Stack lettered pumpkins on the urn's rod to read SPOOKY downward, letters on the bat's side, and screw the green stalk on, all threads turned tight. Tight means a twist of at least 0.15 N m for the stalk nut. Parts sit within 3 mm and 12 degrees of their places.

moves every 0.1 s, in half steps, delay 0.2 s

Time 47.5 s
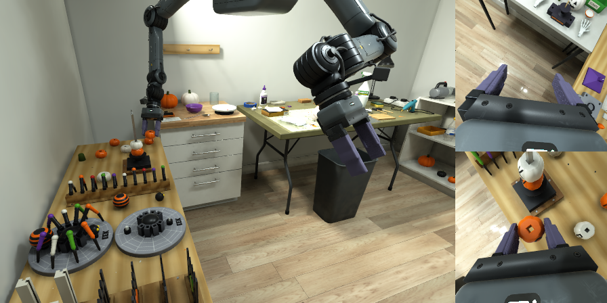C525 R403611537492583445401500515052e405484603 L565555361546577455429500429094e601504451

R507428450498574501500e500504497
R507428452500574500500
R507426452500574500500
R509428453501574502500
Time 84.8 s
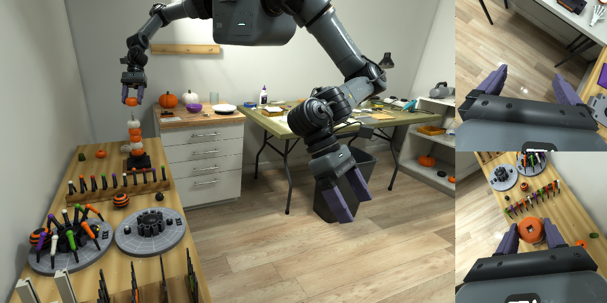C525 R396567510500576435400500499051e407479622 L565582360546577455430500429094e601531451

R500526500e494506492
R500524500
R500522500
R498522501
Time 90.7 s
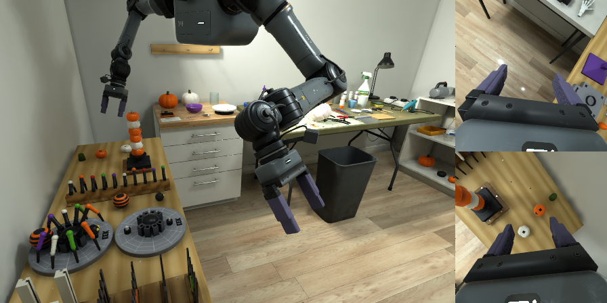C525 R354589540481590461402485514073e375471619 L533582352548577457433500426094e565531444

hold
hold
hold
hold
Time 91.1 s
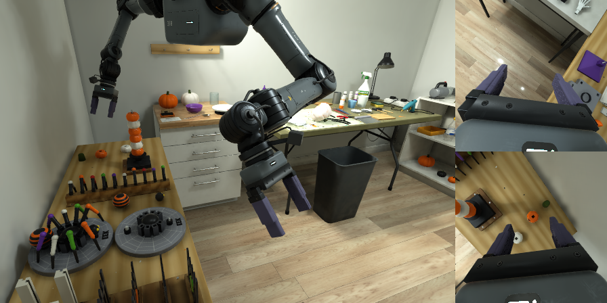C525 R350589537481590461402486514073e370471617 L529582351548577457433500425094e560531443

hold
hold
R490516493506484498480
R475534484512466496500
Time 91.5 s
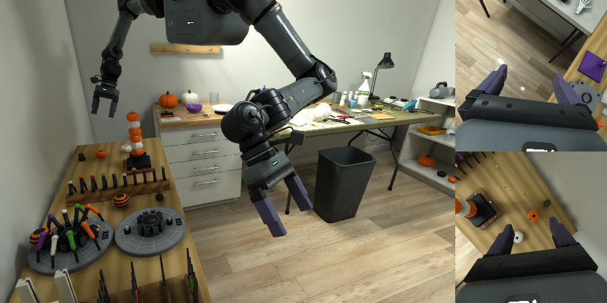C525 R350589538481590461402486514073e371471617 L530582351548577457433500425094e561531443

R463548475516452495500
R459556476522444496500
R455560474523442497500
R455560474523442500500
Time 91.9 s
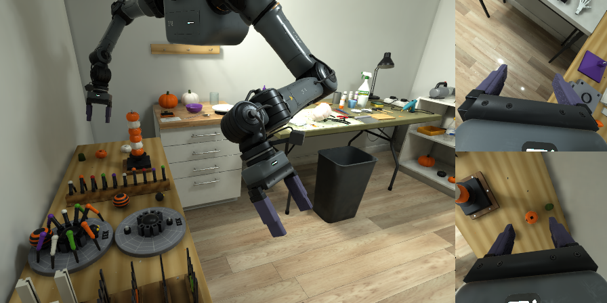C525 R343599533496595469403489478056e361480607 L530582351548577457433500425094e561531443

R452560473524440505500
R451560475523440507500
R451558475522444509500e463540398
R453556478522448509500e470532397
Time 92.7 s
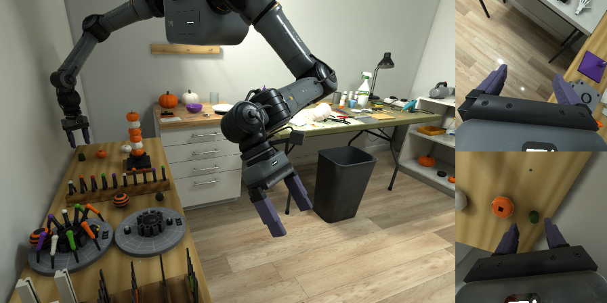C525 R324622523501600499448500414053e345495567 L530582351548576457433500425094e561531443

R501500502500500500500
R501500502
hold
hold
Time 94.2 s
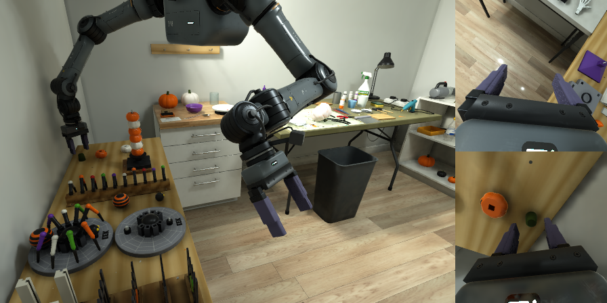C525 R324630523500600500450500413053e345498562 L530582351548577457433500425094e561531444

R501534502501500502468
R500520500
R500508500500500500500
R498502501
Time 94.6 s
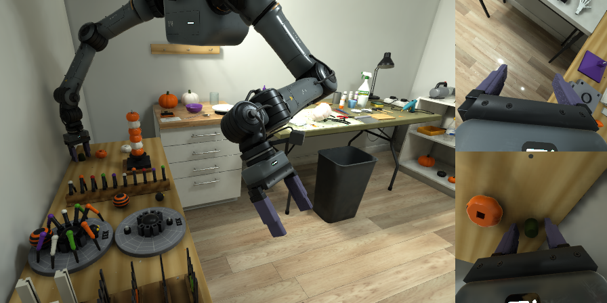C525 R324639523500600500450500413053e347506556 L530582351548577457433500425094e561531444

hold
hold
hold
hold
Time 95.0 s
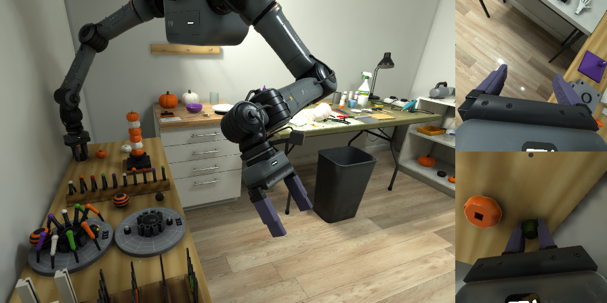C525 R324639523500600500450500413029e348506556 L530582351548577457433500425094e561531444

hold
R500496500500500500490e498492494 L500496500
R500486500e498482494 L500486500e500484500
R499470498e500470497 L500470500e500468500
R499458498e500458500 L500458500e500460500
R500448500e496450505 L500448500e497460502
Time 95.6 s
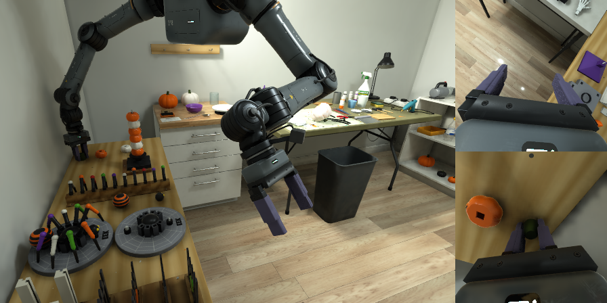C525 R324637523500600500450500413029e347502556 L530580351548577457433500425094e561528444

R500450500e496452505 L500450500e497462502
R498454501e500456503 L500456500e498460501
R500458500e500458500 L500458500e500458500
R500458500e500458500 L500458500e502458499
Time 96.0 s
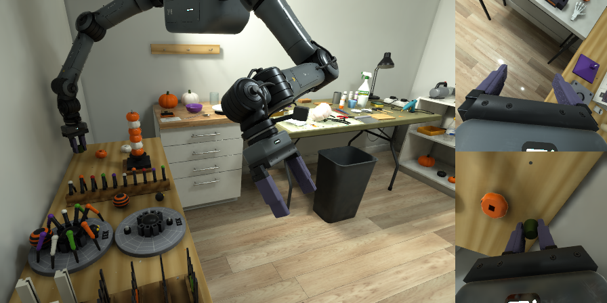C525 R324627523500600500450500413028e347494557 L530570351548577457433500425094e560521444

R500462500e500460500 L500462500e502458499
R501462502e500462500 L500464500e502460499
R500466500e500464497 L500466500e500460497
R500474500e504472492 L500474500e504456495
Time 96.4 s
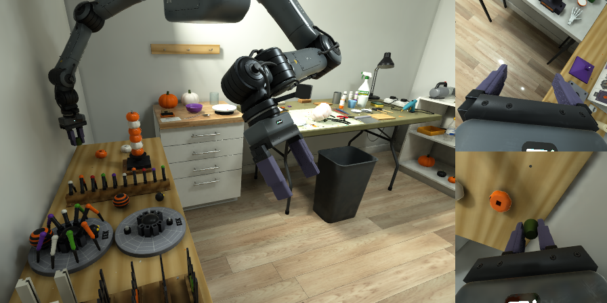C525 R324618523500600500450500413028e347485557 L530561351548577457433500425094e560512444

hold
hold
R500500500
hold
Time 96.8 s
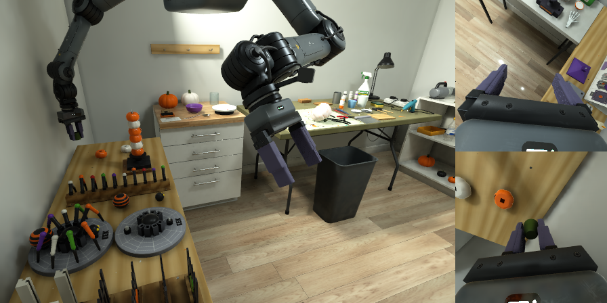C525 R324613523500600500450500413028e347479555 L530556351548577457433500425094e561504443

hold
R526482495500492500500
R553464490500486500500
R570450487500482500500e485454526
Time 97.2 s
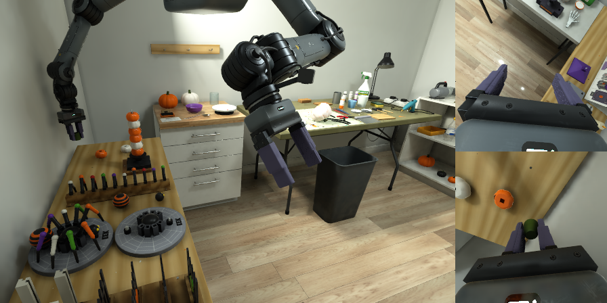C525 R324612523500600500450500413028e347479556 L530556351548577457433500425094e561505443

R582444483500478500500e485452519
R587442482500476500500e488458517
R588442483500476497500
R587440482500476497500
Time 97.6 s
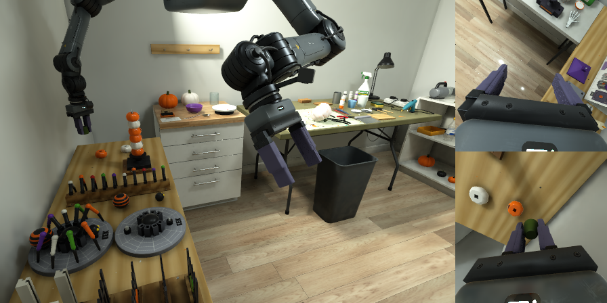C525 R341601520499600500465500406028e344468562 L530556351548577457433500425094e561504443

R588440481500476500500
R588442483500476500500
R588442483502476499500
R587442482502476499500
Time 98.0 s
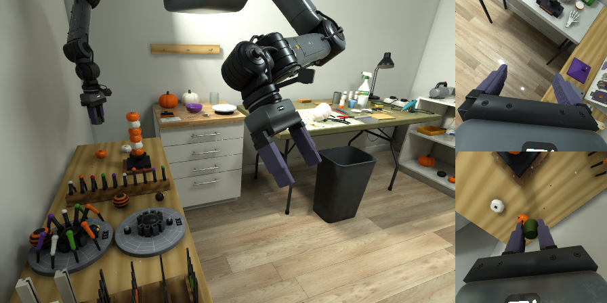C525 R360587516499600500482500402028e342462564 L530556351548577457433500425094e561504443

R585442480500476500500
R585442480500478500500
R582444483502478499500e494490442
R568456486500482500500e494492446
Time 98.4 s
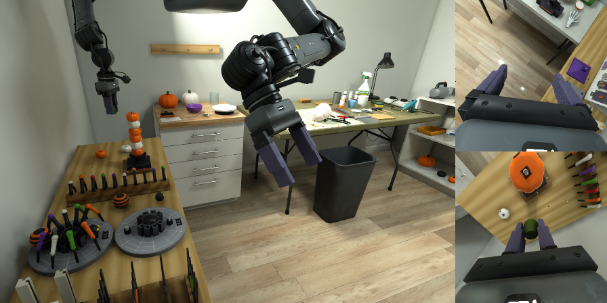C525 R379574512499600500501500400028e341460557 L530556351548577457433500425094e561504443

R548468491500486500500e499496456
R525484496e501498474
R508494497
R500500500
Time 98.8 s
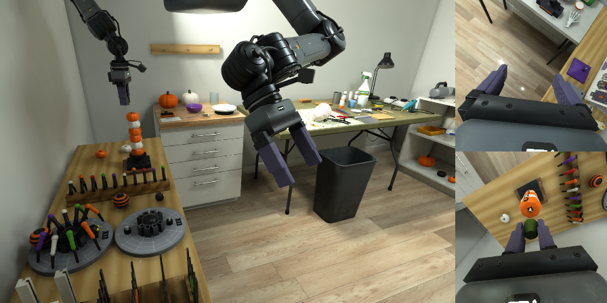C525 R393565509500600500513500401028e341459548 L530556351548577457433500425094e561504443

hold
hold
hold
R511508502
R521518501
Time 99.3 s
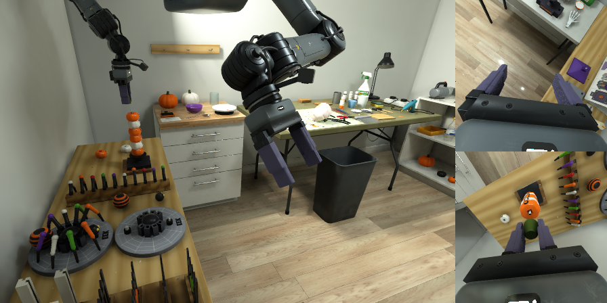C525 R393565509500600500513500401028e341459548 L530556351548577457433500425094e561504443

R520524500
R510522500
R503518500
R501516502
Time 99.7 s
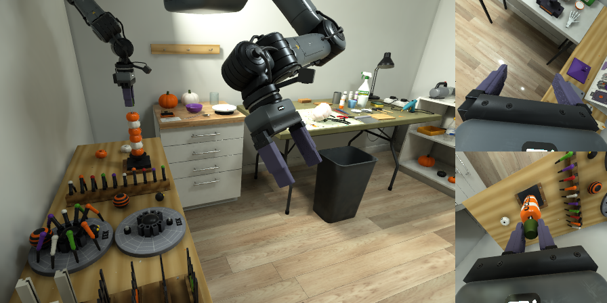C525 R396569509500600500513500401028e342462545 L530556351548577457433500425094e561504443

R500512500
R500510500
R500506500
R502504499
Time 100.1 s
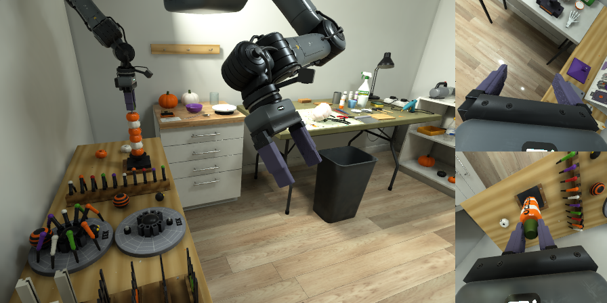C525 R396572509500600500513500401028e342464545 L530556351548577457433500425094e561504443

hold
hold
R502508499
R502512499499508498500
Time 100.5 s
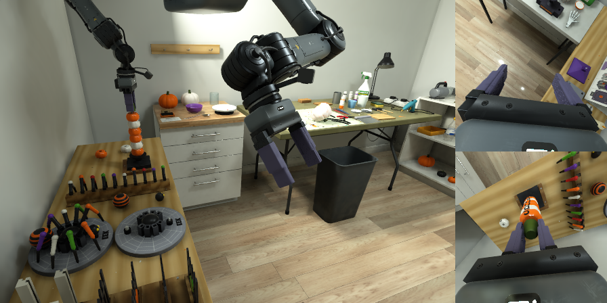C525 R396573510500600500513500401028e342465545 L530556351548577457433500425094e561504443

R502510499499546498500
R502502499500586500500
R502502499500606500500
R502502499499610498500
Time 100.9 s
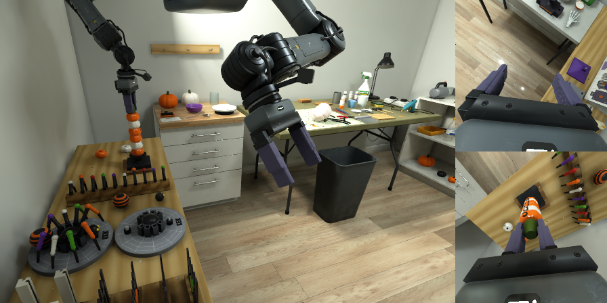C525 R396575510500600500489500401028e343467546 L530556351548577457433500425094e561504443

R502502499499610498500e507516520
R502504499500610500500
R502504499500612500500
R502504499500612500500
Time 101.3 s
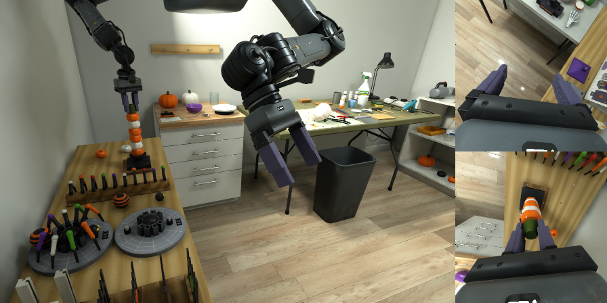C525 R396575510500600500414500449028e344471552 L530556351548577457433500425094e561504443

R502504499500610500500e506516515
R502504499500610500500
R502504499500612500500
R502504499500612500500
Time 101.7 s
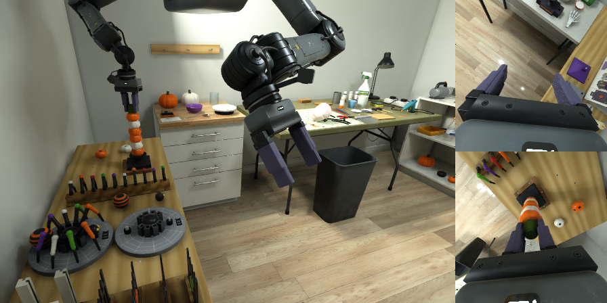C525 R396575510500600500402500519028e345474555 L530556351548577457433500425094e561504443

R502504499500610500500e507514510
R502504499500610500500
R502504499500610500500
R502504499500612500500
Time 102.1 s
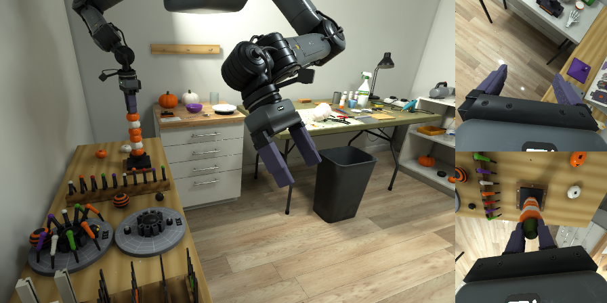C525 R397575510500600500458500591028e347478558 L530556351548577457433500425094e561504443

R502504499500612500500e508514507
R502504499500610500500
R503504500500610500500
R503504500500610500500
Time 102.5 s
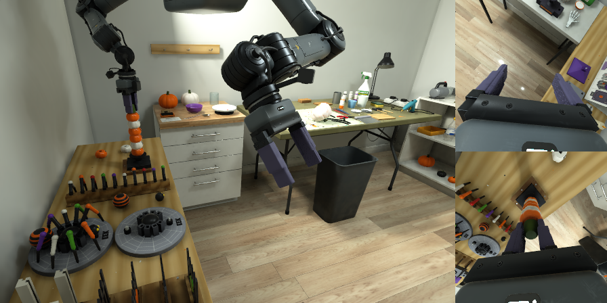C525 R397575510500600500539500592028e349481561 L530556351548577457433500425094e561505444

R503504500500610500500e508510507
R502504499500610500500
R502504499500610500500
R502504499500610500500
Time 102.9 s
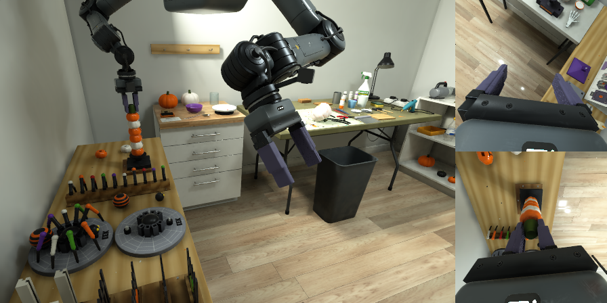C525 R396575509500600500594500533028e350483563 L530556351548577457433500425094e561504443

R503504500500612500500
R503504500500612500500e506510508
R502504499500610500500
R502504499500602500500
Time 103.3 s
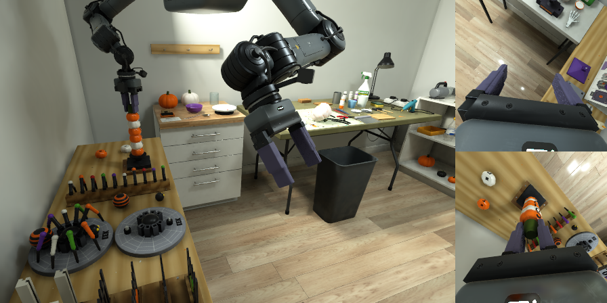C525 R396575509500600500592500462028e352486565 L530556351548577457433500425094e561504443

R502504499500566500500
hold
hold
hold
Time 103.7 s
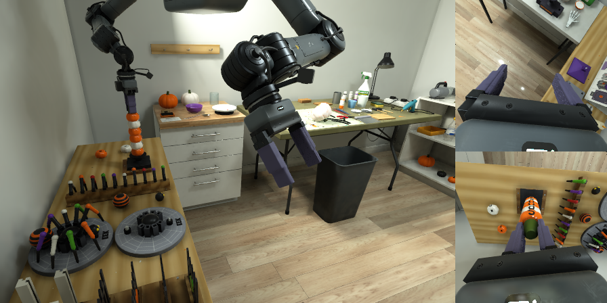C525 R396575510500600500555500417028e353487567 L530556351548577457433500425094e561504443

R502504499500502500511
hold
hold
hold
R500500500500474500500
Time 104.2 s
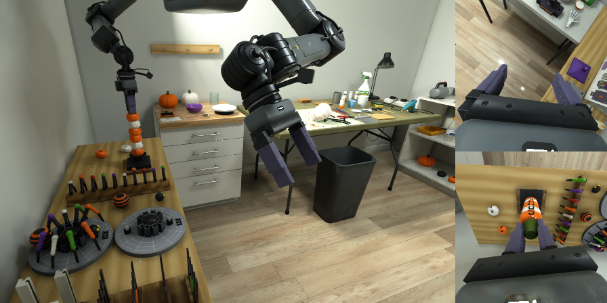C525 R396575509500600500554500416039e354488567 L530556351548577457433500425094e561504443

R500498500500430500500
R500498500500402500500e490486490
R500500500500392500500
R500500500500390500500
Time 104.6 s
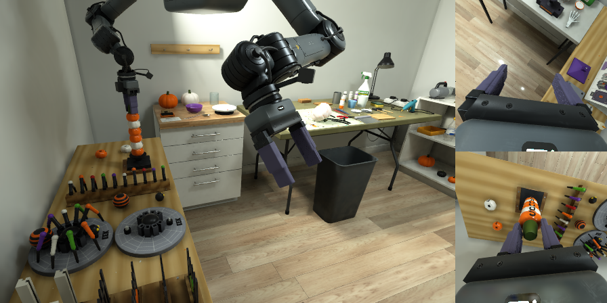C525 R397575509500600500580500440039e353486565 L530556351548577457433500425094e561504443

R501500502500390500500
R500500500500392500500e490486487
R500500500500392500500
R499498498500390500500
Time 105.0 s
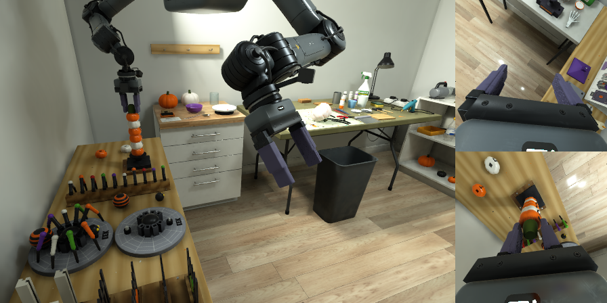C525 R397575509500600500600500508039e351485564 L530556351548577457433500425094e561504443

R500500500500390500500
R500500500500390500500
R501500502500390500500e490486487
R500498500500392500500
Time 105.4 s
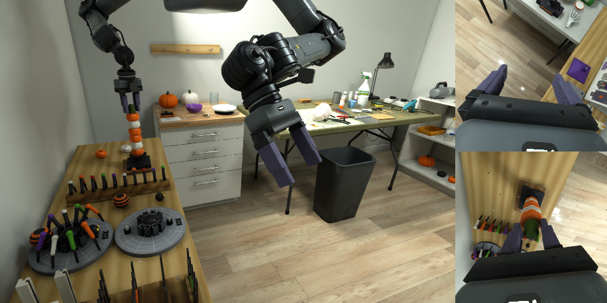C525 R397575509500600500561500579039e350482562 L530556351548577457433500425094e561504443

R500498500500392500500
R500500500500390500500
R500500500500390500500e492484486
R500500500500392500500
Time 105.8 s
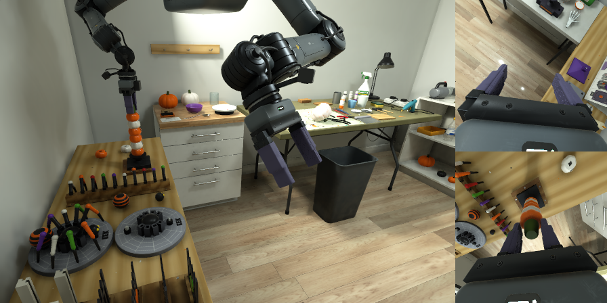C525 R397575509500600500483500598039e348479559 L530556351548577457433500425094e561504443

R500500500500390500500
R503500500500390500500
R502498499500392500500e491484484
R500498500500392500500
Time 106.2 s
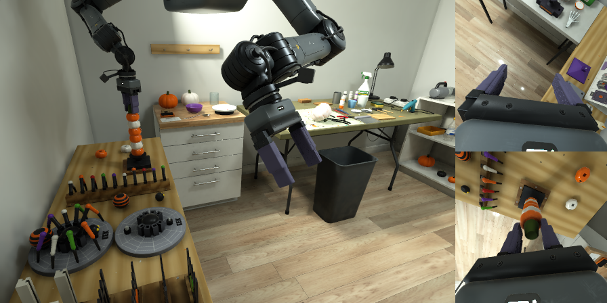C525 R397575509499600500410500544039e346476555 L530556351548577457433500425094e561504443

R500500500500390500500
R500500500502390499500e492482483
R500500500500392500500
R500500500500392500500
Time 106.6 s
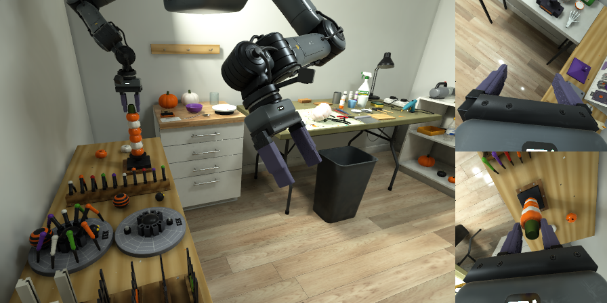C525 R397575510499600500404499473039e345473553 L530556351548577457433500425094e561504443

R501500502500390500500e494482479
R500500500500390500500
R500498500502392499500
R500498500502416499500
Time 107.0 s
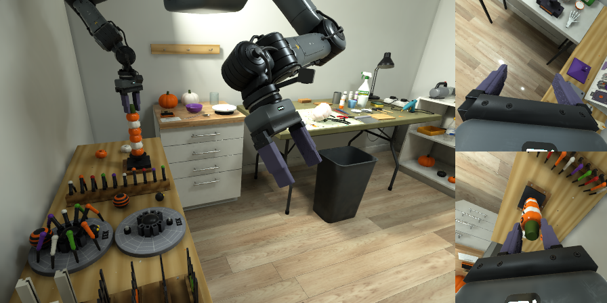C525 R397575509500600500465499406039e343468547 L530556351548577457433500425094e561504443

R499500498500460500500
R500500500500490500500
hold
R500500500500500500483
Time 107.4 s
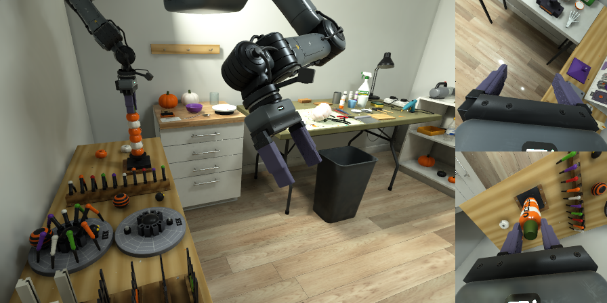C525 R397575509500600500514500401039e343467545 L530556351548577457433500425094e561504443

hold
hold
hold
hold
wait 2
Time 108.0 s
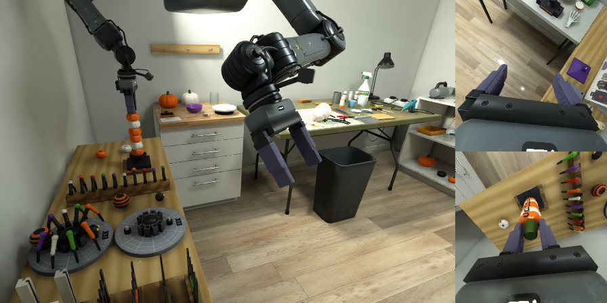C525 R397575510500600500514500401029e343467545 L530556351548577457433500425094e561504443

R500500497499500498493
R500500497499526498504
R500500497500570500500
R500500497498600501500e504514515
R500500500498608501500
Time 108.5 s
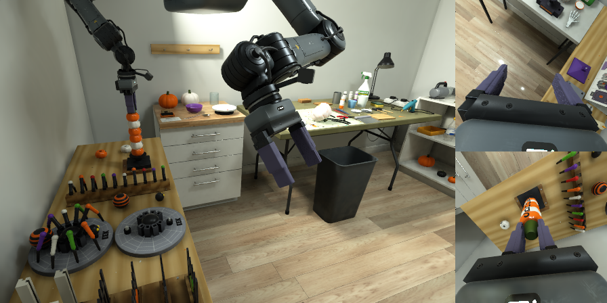C525 R397575510501600500498500400028e343468547 L530556351548577457433500425094e561504443

R500500500500608500500
R500500500500610500500
R501500502500610500500
R501500502500610500500
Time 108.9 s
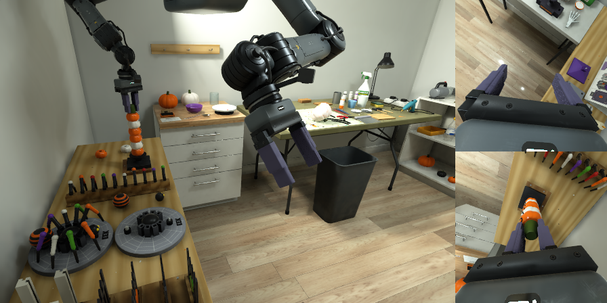C525 R397575509500600500433500425028e344470550 L530556351548577457433500425094e561505444

R501500502500608500500e505512514
R502500503500608500500
R504500502500610500500
R504500502500610500500
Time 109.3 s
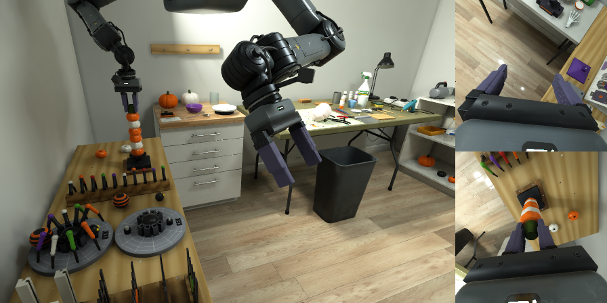C525 R396575509500600500400500509028e345475555 L530556351548577457433500425094e561504443

R504502502502608499500e506512508
R504502502502610499500
R506502501502610499500
R507500500500608500500
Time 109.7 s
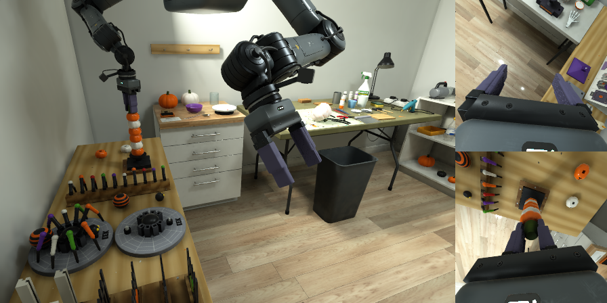C525 R396575509499600500432500574028e347477557 L530556351548577457433500425094e561504443

R507500500499608498500e506512508
R507502500499610498500
R506502498499610498500
R508502497499608498500
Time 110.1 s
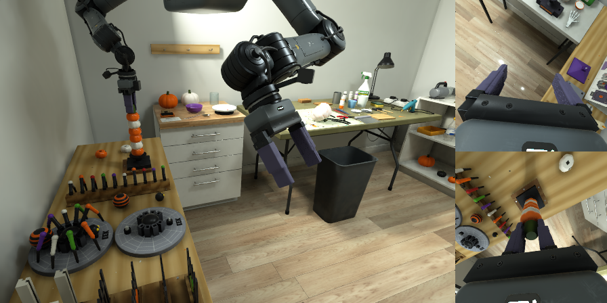C525 R396575510499600500520500598028e349481560 L530556351548577457433500425094e561505444

R508502497499608498500
R508502497499610498500e506508511
R506502495497610500500e506506511
R505502496497608500500e508510511
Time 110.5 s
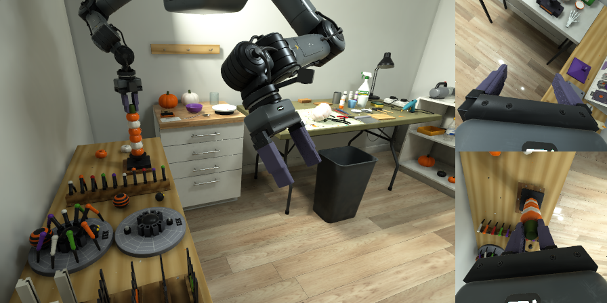C525 R396575510499600501580500560028e350483562 L530556351548577457433500425094e561505444

R505502496497608500500
R504502495499610498500
R504502495500610500500
R504502495500608500500e506510505
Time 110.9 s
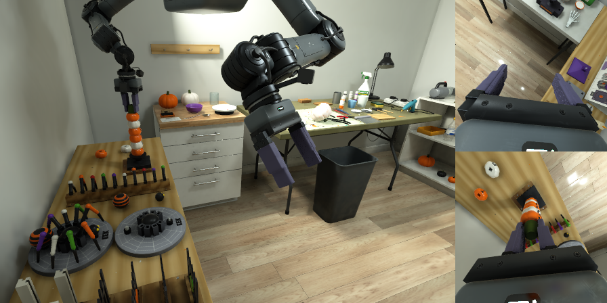C525 R397575510500600500596500471028e352486565 L530556351548577457433500425094e561504443

R502502496497584500500
R502502496497542500500
hold
hold
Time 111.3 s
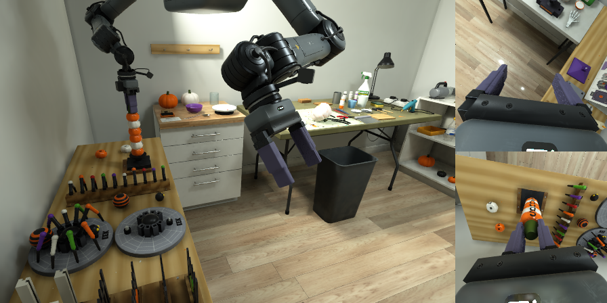C525 R397575510500600500556500417028e353487566 L530556351548577457433500425094e561504443

R500500497500498500511
hold
hold
hold
